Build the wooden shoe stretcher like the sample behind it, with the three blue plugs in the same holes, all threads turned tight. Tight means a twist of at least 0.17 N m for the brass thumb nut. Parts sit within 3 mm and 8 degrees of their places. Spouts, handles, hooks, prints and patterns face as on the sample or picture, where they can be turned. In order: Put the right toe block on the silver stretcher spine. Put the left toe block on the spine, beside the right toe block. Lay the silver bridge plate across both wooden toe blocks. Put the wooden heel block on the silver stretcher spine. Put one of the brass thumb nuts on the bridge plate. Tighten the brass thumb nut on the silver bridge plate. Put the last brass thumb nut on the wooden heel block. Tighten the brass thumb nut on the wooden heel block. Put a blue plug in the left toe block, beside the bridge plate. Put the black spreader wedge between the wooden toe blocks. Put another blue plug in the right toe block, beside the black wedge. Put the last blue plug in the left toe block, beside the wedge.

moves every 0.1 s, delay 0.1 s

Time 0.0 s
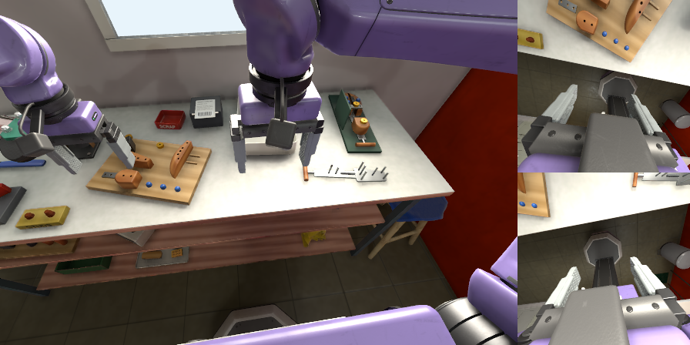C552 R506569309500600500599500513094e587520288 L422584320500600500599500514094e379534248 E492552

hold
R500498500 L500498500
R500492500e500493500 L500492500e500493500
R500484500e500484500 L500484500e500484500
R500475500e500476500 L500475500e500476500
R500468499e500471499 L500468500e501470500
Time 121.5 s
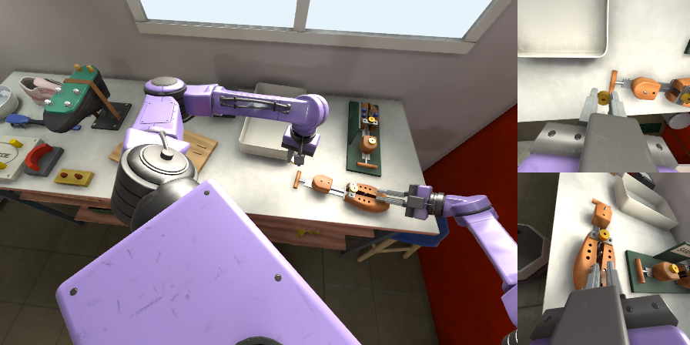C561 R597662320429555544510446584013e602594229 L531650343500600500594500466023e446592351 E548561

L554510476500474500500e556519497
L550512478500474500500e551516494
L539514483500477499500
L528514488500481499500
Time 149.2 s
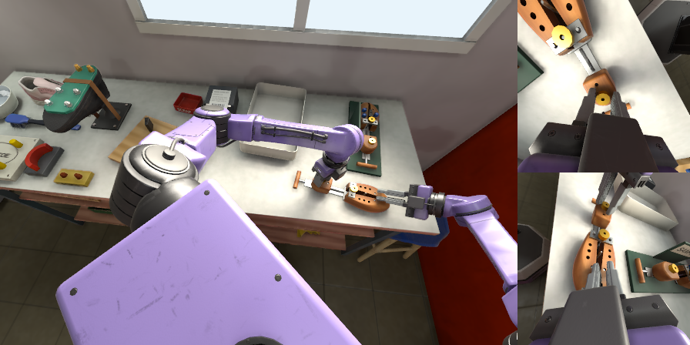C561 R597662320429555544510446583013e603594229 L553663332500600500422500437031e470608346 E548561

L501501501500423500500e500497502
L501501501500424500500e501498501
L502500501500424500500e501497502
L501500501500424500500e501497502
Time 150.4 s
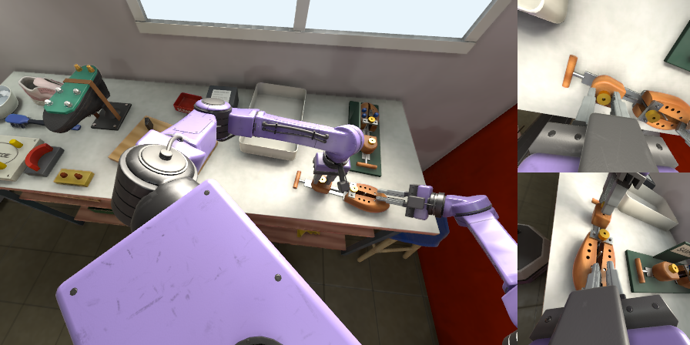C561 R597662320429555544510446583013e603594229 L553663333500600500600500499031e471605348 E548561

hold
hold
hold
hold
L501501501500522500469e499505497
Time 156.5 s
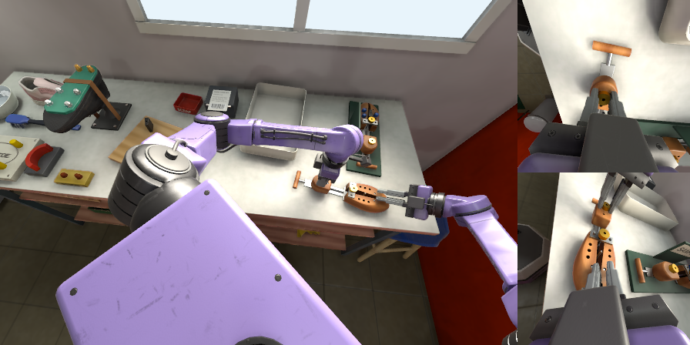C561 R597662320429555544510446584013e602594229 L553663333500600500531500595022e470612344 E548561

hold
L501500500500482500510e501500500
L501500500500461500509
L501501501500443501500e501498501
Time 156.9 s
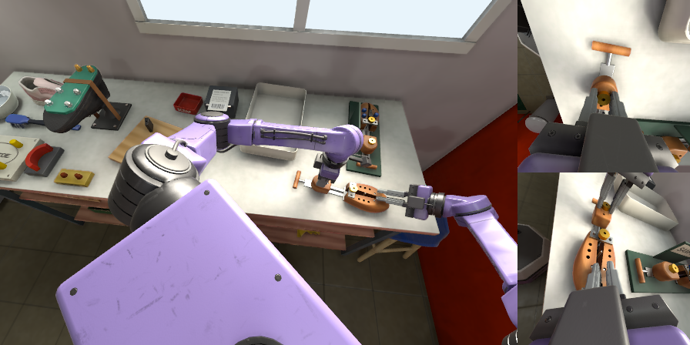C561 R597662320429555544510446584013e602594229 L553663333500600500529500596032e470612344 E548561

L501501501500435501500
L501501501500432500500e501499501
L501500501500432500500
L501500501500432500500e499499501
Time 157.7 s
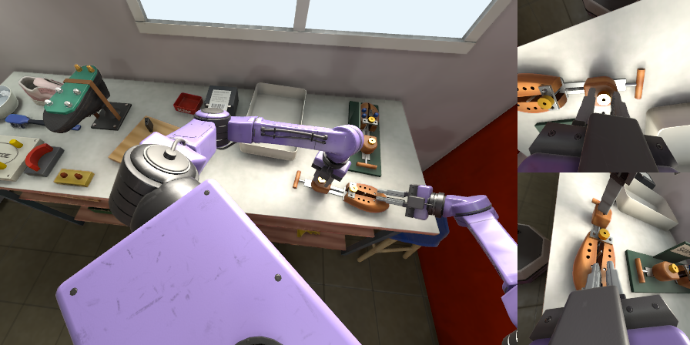C561 R597662320429555544510446584013e602594229 L553663333500600500413500550031e470610345 E548561

hold
hold
hold
L501501501499521500469e500504498
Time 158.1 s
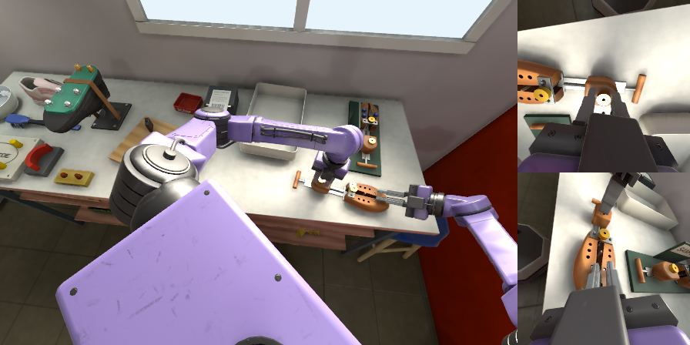C561 R597662320429555544510446584013e602594229 L553663333500600500409500540031e470609345 E548561

L501501501499539500500
L501501501499539500500
L501501500500527500500e500503498
hold
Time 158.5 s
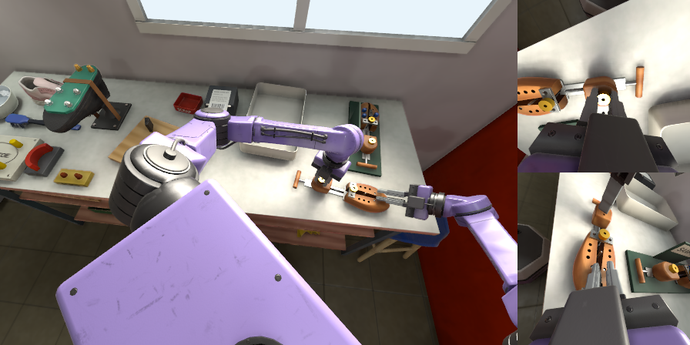C561 R597662320429555544510446584013e603594229 L553663333500600500423500564023e470610345 E548561

hold
hold
L502501500
hold
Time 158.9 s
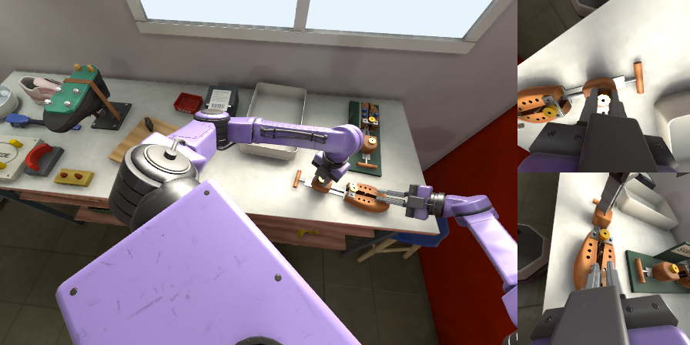C561 R597662320429555544510446584013e603594229 L553663333500600500429500571023e470610344 E548561

hold
L502501500499501500510
L502501500499501500507
hold
hold
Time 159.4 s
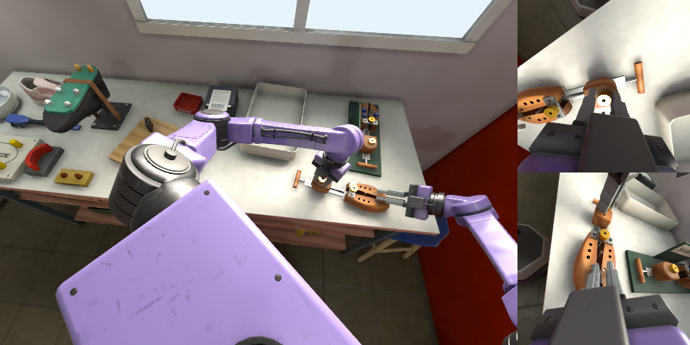C561 R597662320429555544510446584013e603594229 L553663333500600500430500571030e470610345 E548561

R499501500 L501497501
R499486500 L500489501
R503472495499500499532 L493480503500498500500
R511459488500502500500 L478473504501493501500
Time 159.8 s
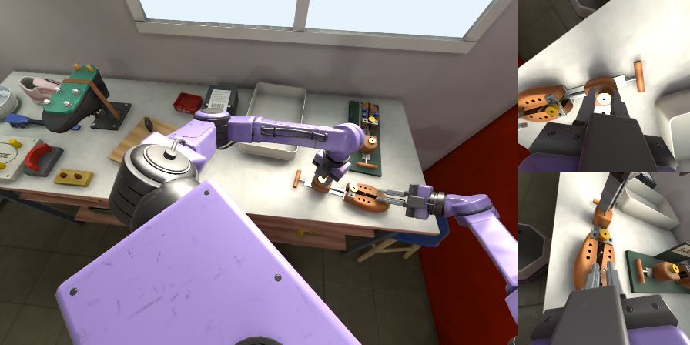C561 R596661319429556543509447584014e603593228 L552661332500600499430501572030e469610344 E548561

R522459475500504500500 L459471505501487500500e462480512
R532465463500505500500 L443475507500481500500e445476511
R541473455500506500500 L433481509500477500500e434473507
R546481450500506500500 L428487511500474501500
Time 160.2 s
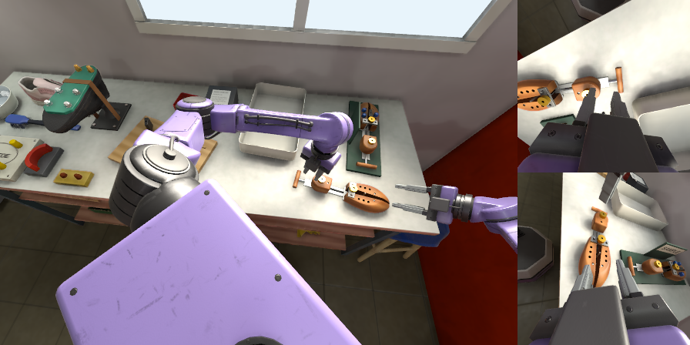C561 R603649312431556546513447584045e611585218 L540653334501600500421501561030e460604348 E548561

R549486448500506500500 L426491511499474501500e427452499
R549490446500506500500 L425493511499473501500
R549492446500506500500 L425495511499473501500
R547495447500505501500 L424497510500473501500
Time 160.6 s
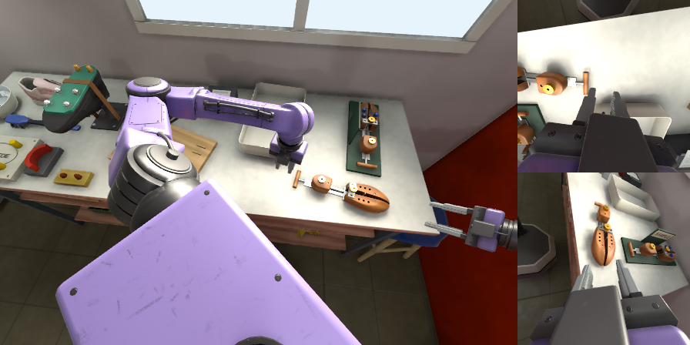C561 R619644295435556551519446582045e615580202 L517650338501600500407501536030e437591349 E548561

R543496453500505501500 L424499511500473501500
R536498462500505500500 L424500511500474501500
R525499474500505500500 L425501511500474501500
R514500485 L425503511500474501500
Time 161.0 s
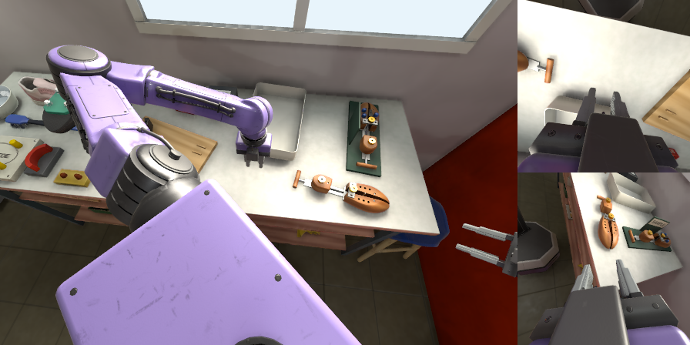C561 R632643281438556555524446581045e616579193 L493650341500600500400500508030e417568340 E548561

L426504511500473500500e475438451
L426506512500473500500
R500500500 L427509511500474500500
L429513511500474500500
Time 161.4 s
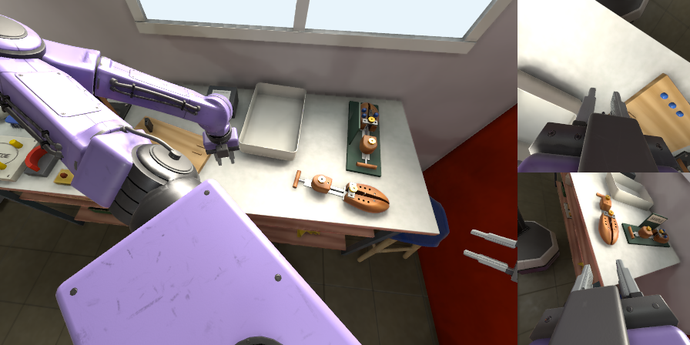C561 R634643278439556556525446581045e616579190 L470651345500600500402500479030e407548325 E548561

L438516509500476501500
L452519507500478501500
L470517504500484501500
L484511502
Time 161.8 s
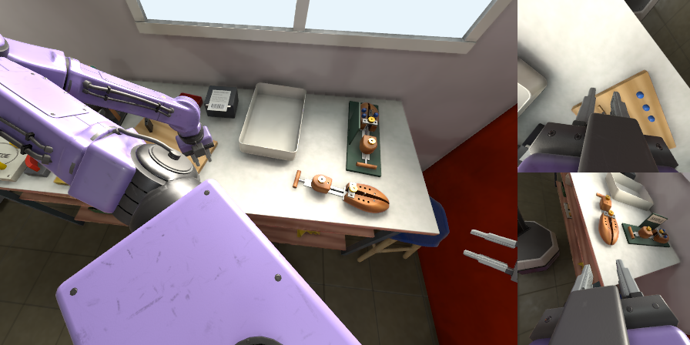C561 R634643278439556556525446581045e616579190 L451656348500600500411500454030e404540315 E548561

hold
hold
hold
L500500500
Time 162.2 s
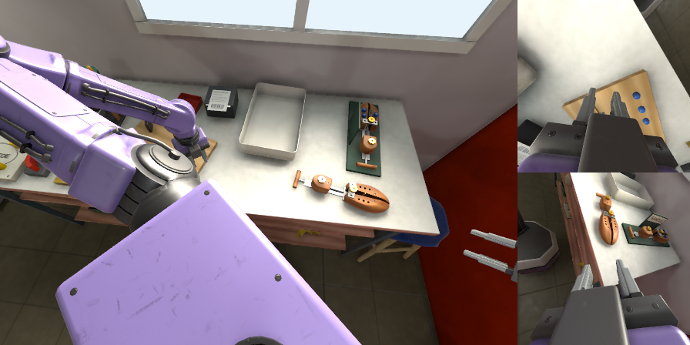C561 R634643278439556556525447581045e616579190 L449658348500600500414500450030e404540315 E548561

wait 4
L500499499
hold
hold
hold
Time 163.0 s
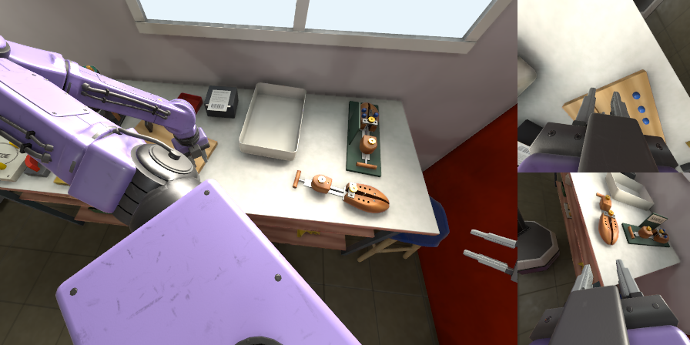C561 R634643278439556556525447581045e616579190 L449658348500600500414500450030e404540315 E548561

B500500501
B500500511
B500500529
R499500501 L498500500 B500500545
B500500551
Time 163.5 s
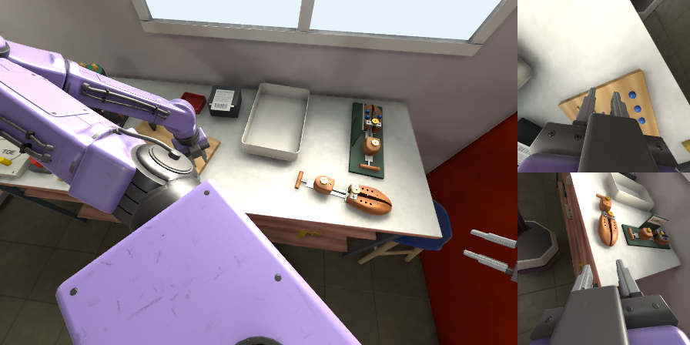C561 R634643278439556556526446580045e616579190 L448658348499600500414500450030e403540315 E548561

R498500502 L498501501500499499500 B500500544
R500500501 B500500527
R501500499
R503500497 L502499499
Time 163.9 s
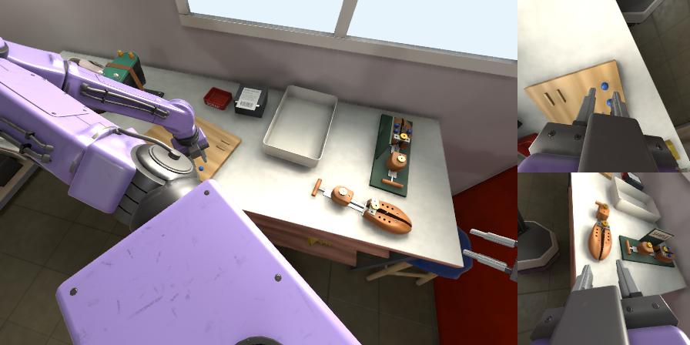C561 R634643278439556556525447581045e617579190 L449658348500600500414500449030e404540314 E548561

hold
hold
hold
hold
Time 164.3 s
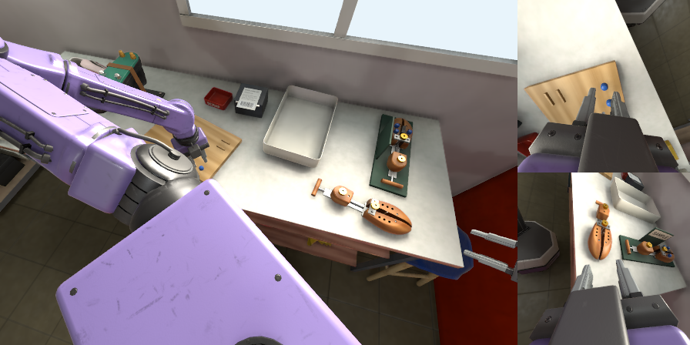C561 R634643278439556556525447581045e616579190 L448658348500600500414500449030e403540315 E548561

hold
hold
L500514499
L499528499
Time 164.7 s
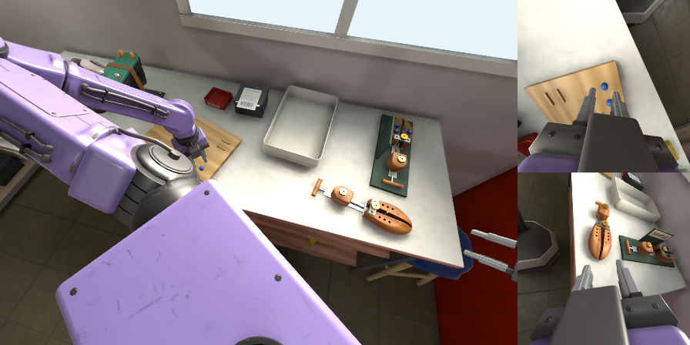C561 R634643278439556556525447581045e616579190 L448658348500600500414500449030e404540315 E548561

L499534499
L499530500
L500519499
L500510499
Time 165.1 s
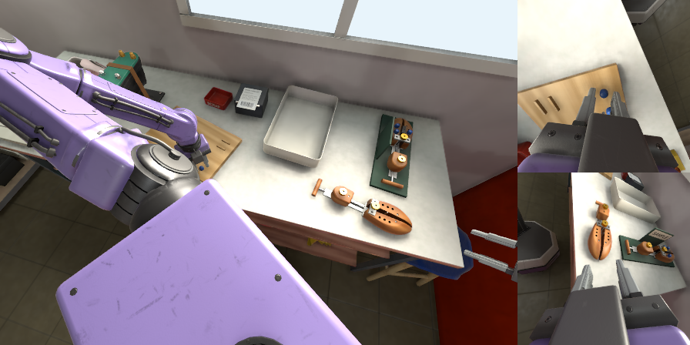C561 R634643278439556556525447581045e616579190 L448667348500600500414500449030e404546320 E548561

hold
hold
hold
L499500500500500500470
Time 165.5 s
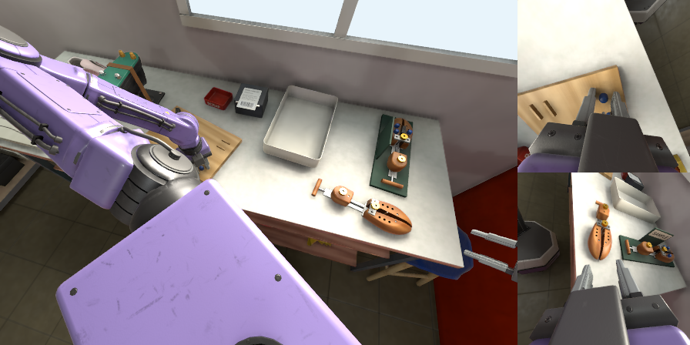C561 R634643278439556556525446581045e616579190 L448669348500600500414500449030e405547322 E548561

hold
L500500500
hold
hold
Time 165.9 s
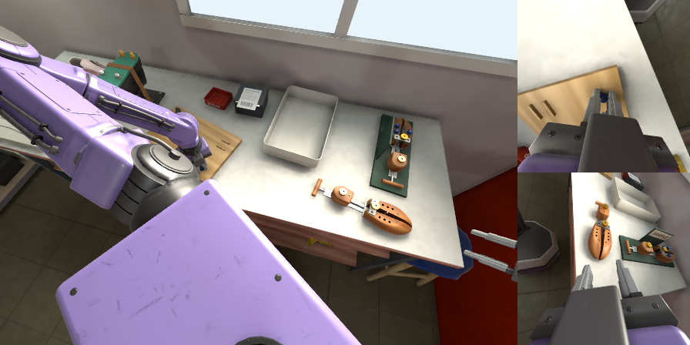C561 R634643278439556556525447581045e616579190 L448669348500600500414500449015e405547322 E548561

hold
L500495500
L500489500
L500482500
L502476499
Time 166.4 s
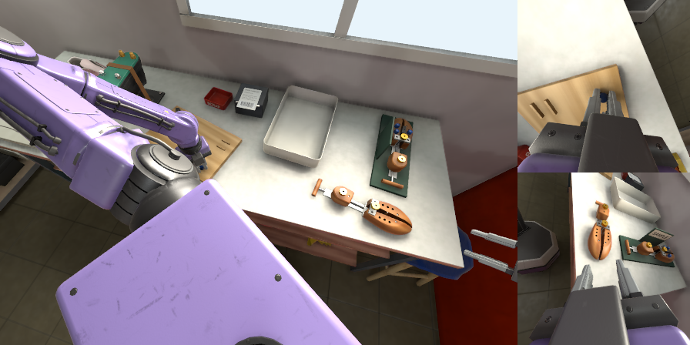C561 R634643278439556556525447581045e616579190 L448668348500600500414500449015e404547321 E548561

L512469496500498500500
L524464494500496500500
L541465490500494500500e503492499
L554470487500492500500e506502512
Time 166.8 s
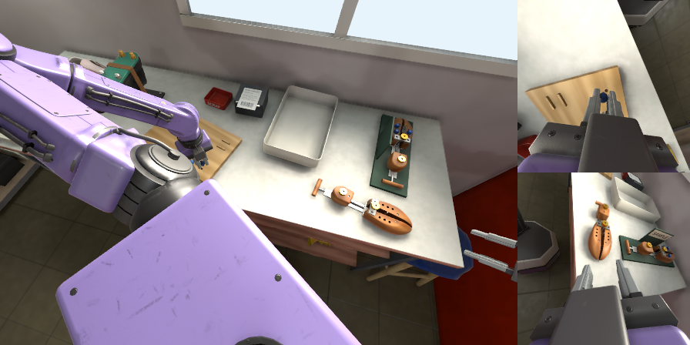C561 R634643278439556556525447581045e616579190 L453658347500600500415500447015e404542316 E548561

L563477485500491500500e510514526
L567482484500491500500
L568485484500491500500
L569487483500490500500
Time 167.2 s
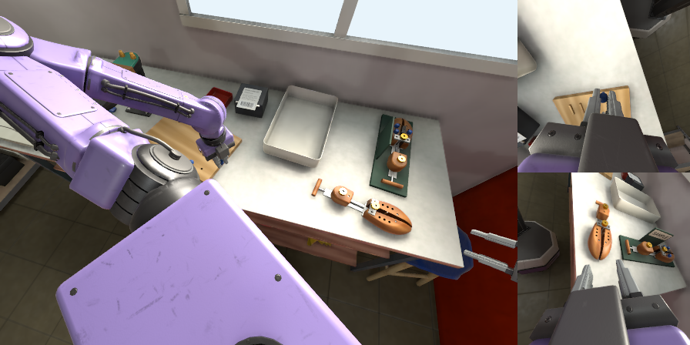C561 R634643278439556556525447581045e616579190 L472650342500600500421500439015e406545322 E548561

L570489483500490500500
L571491483500490499500
L571493484500490499500
L571494484500490499500
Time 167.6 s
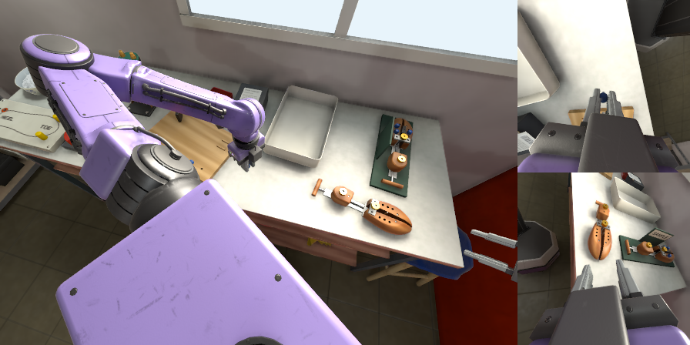C561 R634643278439556556525447581045e616579190 L494647337499600500427499431015e413562337 E548561

L571494483500490500500
L571495483501490500500
L571496482501490500500
L572497482501490499500
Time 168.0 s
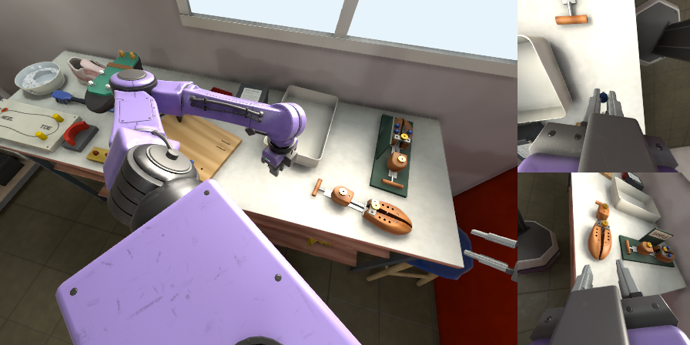C561 R634643278439556556525447581045e616579190 L516645331499600499436499423015e431585348 E548561

L571497482500491499500
L571498482500491499500e577523502
L571499482500490499500e576518496
L571500482501490499500e574514491
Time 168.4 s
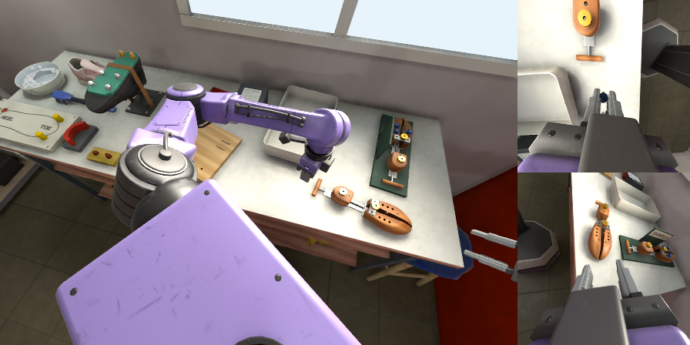C561 R634643278439556556525447581045e616579190 L539645326499600500444499417015e456597351 E548561

L571501482501490499500e572509486
L571502483500490499500e570505482
L570503483500490499500e567503477
L570505483500490499500e565501472
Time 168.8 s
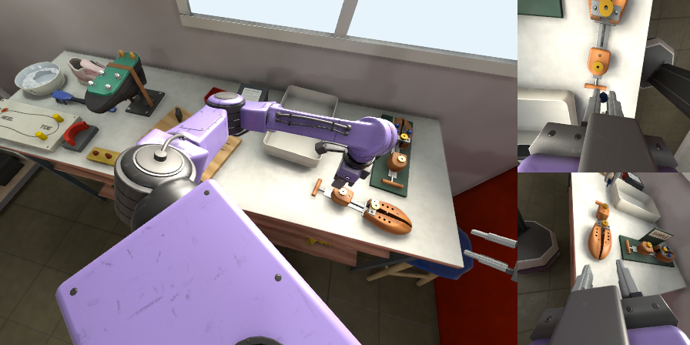C561 R634643278439556556525447581045e616579190 L561645321499600500453500412015e480600348 E548561

L570506483500490499500e563499467
L570508483500490499500e561497462
L568510483500490499500e558495458
L564513484500491499500e553494454
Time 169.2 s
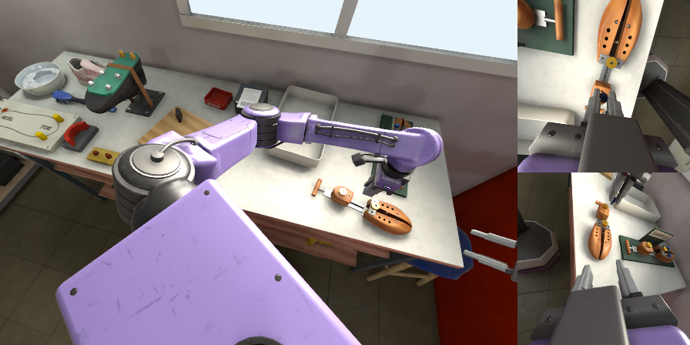C561 R634643278439556556525447581045e616579190 L583647315499600500463499407015e501600338 E548561

L551516488501492499500
L536517492501493498500
L520513496
L509508499
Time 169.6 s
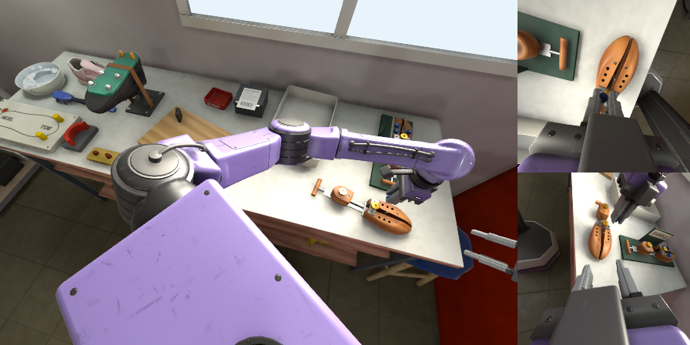C561 R634643278439556556525447581045e616579190 L599651311499600500472500404015e516598325 E548561

hold
hold
hold
hold
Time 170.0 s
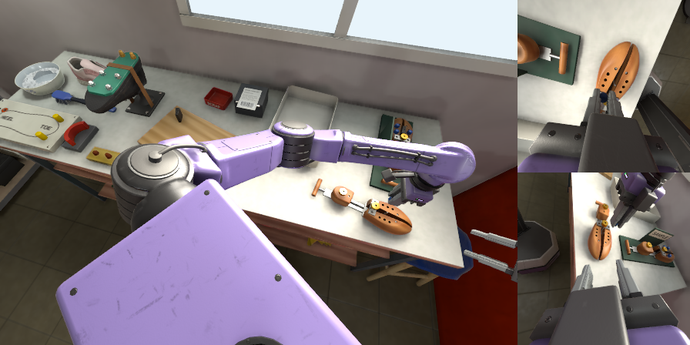C561 R634643278439556556525447581045e616579190 L601653311500600501473501404015e518598322 E548561

L500514501
L500525502499499501500
L500527501
L500520501e500508493
